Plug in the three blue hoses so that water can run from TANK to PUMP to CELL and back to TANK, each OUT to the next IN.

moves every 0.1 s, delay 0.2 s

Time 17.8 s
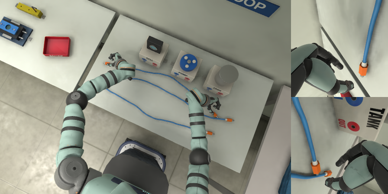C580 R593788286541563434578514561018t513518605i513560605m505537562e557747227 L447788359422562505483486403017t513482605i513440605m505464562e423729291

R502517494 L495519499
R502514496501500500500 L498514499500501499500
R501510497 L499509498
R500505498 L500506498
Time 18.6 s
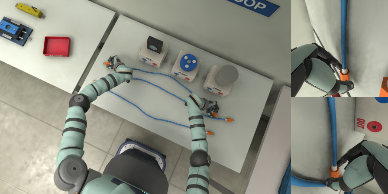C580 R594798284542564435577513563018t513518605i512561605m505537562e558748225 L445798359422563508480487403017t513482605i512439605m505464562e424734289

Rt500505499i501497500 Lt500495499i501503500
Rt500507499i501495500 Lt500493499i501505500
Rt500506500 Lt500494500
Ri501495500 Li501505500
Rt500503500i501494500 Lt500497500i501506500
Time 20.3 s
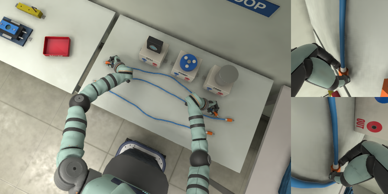C580 R594798284542563435577513563002t513531604i513554606m505537560e558748225 L445798359422562508480487403002t513470604i513447605m505463559e425734289

R498474497500496501500m500500497 L499476497500503500500t502485494i503517494m500500497
R496465494500493500500t501512495i502485495 L499467494500505500500t501490497i501511497e480482504
R492467491500488500500t501514494i502484494m500500498 L499466487500509500500t501491497i501510497m500500498
R488474488500484500500t501516494i502482494m500500498 L498468481500514500500t501489496i501512496m500500498
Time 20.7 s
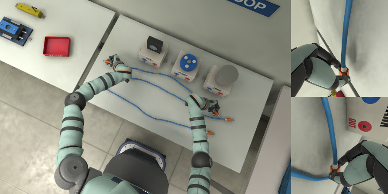C580 R593791284545564437573514567002t513531604i513554606m505537556e560751222 L445792359423563510476486404002t513470604i514447606m505463556e420731289

R486481486500482500500t502518493i503481493m500500498 L497475477500516500500t501486495i502514495
R486486486499481500500 L497482475500516501500t501485494i502516494m500499498
R486488487499481499500m500501498e516507479 L498486476500517501500t501483494i502518494
R486489488500482500500 L500487477499517500500t502481492i503519493
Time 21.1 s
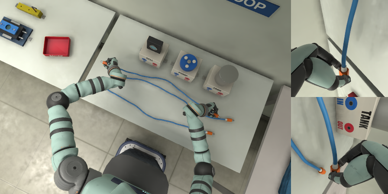C580 R589780279559564451554513583002t513530604i513553606m505537554e564758211 L444780351427563527456487411002t513470604i513447605m505463554e405723289

R486490490500482500500 L503489479499517500500
R485491493499482500500 L505491482500517500500
R485493496499482500500 L507494484500517500500
R484494498500482500500 L510495486500517500500t501484494i503517494
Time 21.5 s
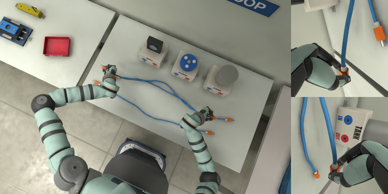C580 R582776276571563470529513595003t514530604i515553606m505538552e571761201 L445775342436562545434486426002t514470604i513447606m505462552e392716285

R483495500500482500500e518491493 L512496488500517500500t500482493i503519493e493490497
R483497503500481501500t502516494i501483494 L513498490500517500500t500484494i503518494
R484498505500481501500t502517493i501481493 L515499492500517500500t500489496i502512496
R483499507500482500500t502518493 L516500492499517500500t499492497i501509497
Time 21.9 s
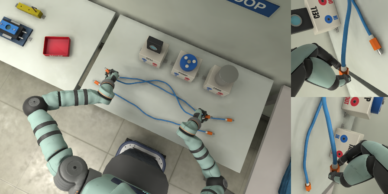C580 R575774276577563491501514599003t514530604i514553606m505538552e578759197 L450773337450562561417486446002t514470604i513447606m506462552e387712283

R482500509500482500500 L517500493499517500500
R481500511500482501500 L518501495500517500500
R481502513500481501500 L519502496500517500500
R482503514500481501500 L519503497500517500500
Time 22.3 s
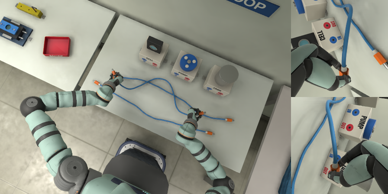C580 R567774281577563513473514595003t515530604i513553606m505538552e584754196 L457774335467562571406486469003t514471604i513447605m506462552e385710282

R484503515500482501500 L520503499500517499500
R484504517500482501500 L520504500500517499500
R485505519501481500500e507484511 L521506501500517500500
R486507521501481500500 L521507503500517500500
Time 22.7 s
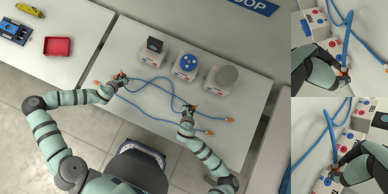C580 R558776289570563533447514584002t515530604i513553606m505538552e587749199 L467776334487562577401486495003t513471604i513447605m506462552e387710283

R487509524500481501500 L523507506500518500500
R488510526500481501500t499518493 L523509508500518500500
R490512528500481501500 L524511510500517500500t501489497i502511497
R492512528500482501500 L524511511500516500500t501487496i502513496
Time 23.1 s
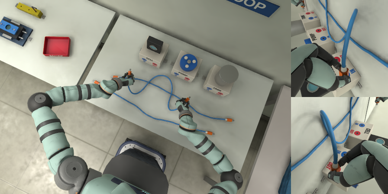C580 R552780300557563552425514565003t515530604i513553606m505538552e589743205 L478780337508562578403486522003t513471604i513447605m506462552e392710286

R495509523500486501500 L519508510499512500500t501485495i503515496
R498506516500491500500 L513505507500508499500t501487495i502513496
R499502507 L506502502t500491497i501509497
Rt499513495i502486495 L501499499500501500500
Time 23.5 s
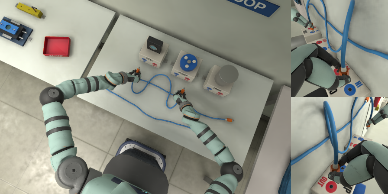C580 R548786312543564564412514546003t514530604i513553606m505538552e587736213 L487785342525562574410486542003t513470604i513447606m505462552e403710291

R499498499t499508497i502491497
hold
hold
Ri501491498
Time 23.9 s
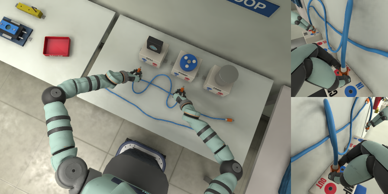C580 R548786313542563565411514544004t513529604i513553605m505538552e587735215 L488786342527562574411486544003t513471604i513447605m506462552e405710292

hold
R503500503 L502500503
R506502509 L505503509
R508503514 L507504515
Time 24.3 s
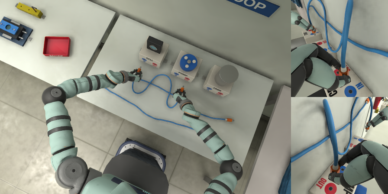C580 R548786314542564565411514544004t513529604i513553606m505538552e586735215 L488786343526562574411486544003t513471604i513447605m506462552e405710292

R509503517 L508505518
R508502515 L508504516
R507500511 L507500512t500490497
R505498509 L505498509i501509498
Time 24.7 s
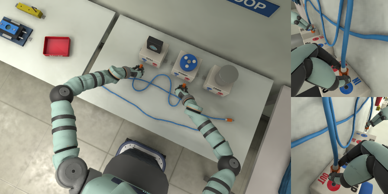C580 R552788321542564565411514544004t513529604i513553606m505538552e584732220 L492789350527562574411486544003t513471604i513447605m506462552e412712293

R504498507t501510497 L504498508
R504497505 L503498506
R503498504 L502498505t501491497
R502498503t501511497i502489497 Lt501489497i502511497
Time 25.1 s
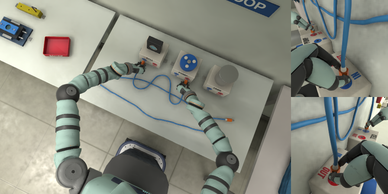C580 R554789325542564565411514544004t513529604i513553606m505538552e581729224 L494789355527562574411486544003t513470604i513447606m506462552e418713294

R502499501t501513496i502487496 Lt500487496i502513496
Rt501515495i502485495 Lt500485495i502515495
Rt501517494i502484494 Lt501483493i503517494
Rt501518493i503482493 Lt500482492i503518493
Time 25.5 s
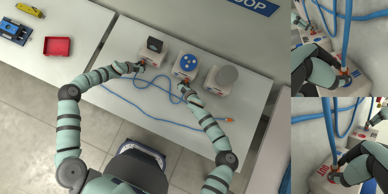C580 R555788326542564565411514544003t514530604i513553606m505538552e580728225 L494789356527562574411486544003t514470604i513447606m506462552e420713295

Rt501519492i503481493 Lt501481492i504519493
Li503519493
Rt502522490i504478491 Lt501478491i503522491
R501499500t503529485i506471486 L500499500t502474487i503527487
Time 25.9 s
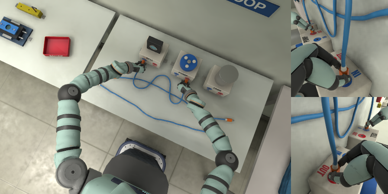C580 R555788326542564565411514544003t514530604i513553605m505538552e580728225 L494789356527562574411486544002t514470604i515447606m505462552e420713295

Rt503530484i506470485 L501499501t503470484i504530484
R503499501 L501499502t503473486i501528486
R505500503 L501498505t504471484i505530484
R506500505 L502499508i505530484
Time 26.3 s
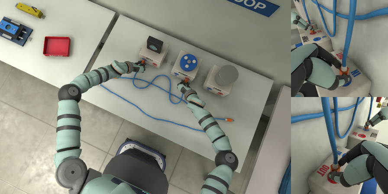C580 R555788326542564565411514544002t514531604i513553605m505538552e580728225 L494789356527562574411486544001t514469604i514447606m506462552e420713295

R507500507500500500500 L502499510
R508500508 L502499511
R508500507 L502501511
R508501506t502527486i506468484 L502500510t502473486i505532484
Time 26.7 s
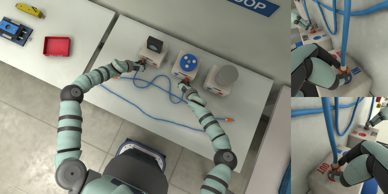C580 R556788328541564565411514543001t515532604i513554606m505538552e578725228 L494789358527562573411487544001t515468603i514446606m506462552e423713295

R509501507 L502501510
L502501510
hold
hold
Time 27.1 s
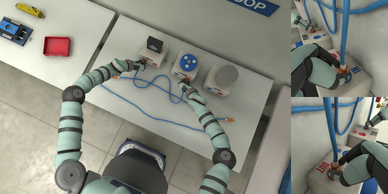C580 R556788328541564565411514543001t517532603i513554606m505538552e577723230 L495789358527562573411487544000t515467603i514446606m505462552e425714295

R504502502 L501501504
R501501499 L501500499
R500500498 L501500497
R500499498 L501499497
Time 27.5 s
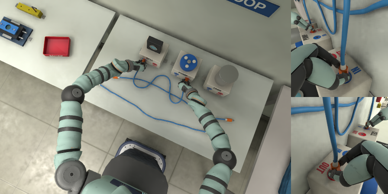C580 R556788328541564565411514543001t516532603i513554606m505538552e577724229 L495789358527562573411486544001t515468603i514446606m505462552e424714295

R500499498 L500498497
hold
L501499498t503473486i505528486
Lt503478490i504524490
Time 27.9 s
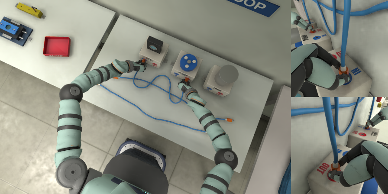C580 R556788328542564565411514543001t515532604i513553606m505538552e579726227 L495789357526562574411486544001t514469604i513447606m506462552e422713295

Rt502522490i505476490 Lt502482492i503520492
Rt500508498i501491498 Lt501494498i502507498
Rt500499500i500501500 Lt501500500i501500500
Rt500499500i500501500 Lt500501500i500499500
Rt500499500i500501500 Lt500501500i500498500
Rt500498500i500501500 Lt500501500i500498500
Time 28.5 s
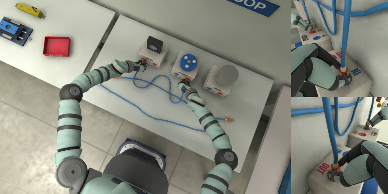C580 R556788328542564565411514543003t515530604i512555606m505538552e579726227 L495789357526562574411486544004t514471604i513446606m506462552e421713295

Rt500493500i500505500m500500501 Lt500506500i500495500m500500502
R499498498501500500500t499488500i501507499m500500502 Lt500510500i500494500m500501505
Rt498491500i500505499m500499507 Li500496500m500502506
Ri500501499m500499507 Lt500505500m500501506
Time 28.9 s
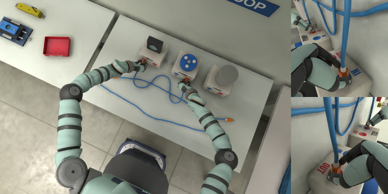C580 R556789328542564565411514544010t515526604i512559606m505538553e579726227 L495789357526562574411486544010t513475604i513442606m505462553e421713295

Ri500498500m500499506 Lm500500505
Rm500500504
L499497498
R499496495 L498494495m500500501
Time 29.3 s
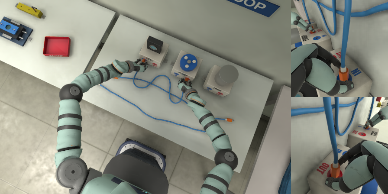C580 R556788328542563565411514544017t513519604i513561605m505536560e579727226 L495789357526562574411486544017t513482604i513440606m506464561e421713295

R497492492 L497489491
R495487488 L493481484500498500500
R494484484500501500500 L489476479500495500500
R499483480500504500500 L488482483500489500500
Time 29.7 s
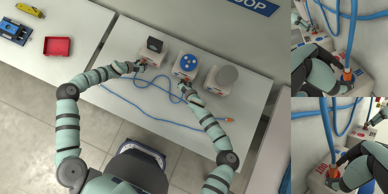C580 R555787326542563565411514544017t513519604i513560605m506537562e581727225 L494786354526562574411486543017t513482604i513440606m506464562e419711295

R505484479500507500500 L490490489499484500500
R511489481500510500500 L492495493499482500500
R516494484500512500500 L493497495500482500500
R519497485500512500500 L492497495500482500500
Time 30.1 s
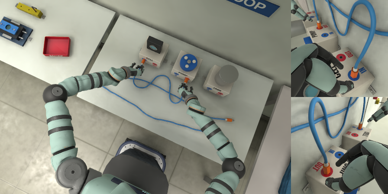C580 R556780318547563562415514551017t513519604i513560605m506537562e587729218 L488780348511563577404486525017t513482604i513440606m506464562e408707293

R519497485500512500500 L492496495500482500500e500508499
R519497485500513500500 L492496495501481500500e502506500
R518497485500513500500 L492496495500481500500e503508500
R518497485500513500500 L492496496500482500500e505508500
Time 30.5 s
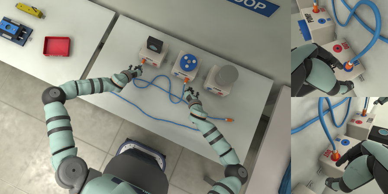C580 R564779311558564552426514566017t513519604i513560605m506537562e591733211 L484779347490563577401486498017t513482604i513440606m506464562e405711292

R519497485500513500500 L492497496500482500500e507508501
R519498485500513499500 L492498495500481500500e509509501
R519499485500513499500 L492499496500481500500e509510501
R519499485500513500500 L491499496500482500500e511508502
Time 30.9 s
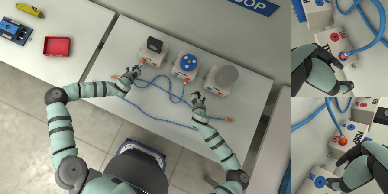C580 R573778304566564539441514579017t513519604i513560605m506537562e593736206 L480778345469564570406487470017t513482604i513440606m506464562e406714291

R519500485500513500500 L491500496500481501500
R519500485500513499500e502503493 L492499496500481501500
R519501485500513499500e502502493 L491500496500482500500
R519502485500512500500 L490501496501482500500
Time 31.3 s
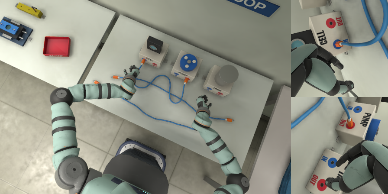C580 R582779297573564525457514589017t513519604i513560605m506537562e594739202 L475779343450564558418486444017t513482604i513440606m506464562e410717292

R519502485500512500500 L490502496500481500500
R520502485500513499500 L491502497500481500500
R520504484500513499500 L491503497500482501500
R520504484500513500500 L490504497500482501500
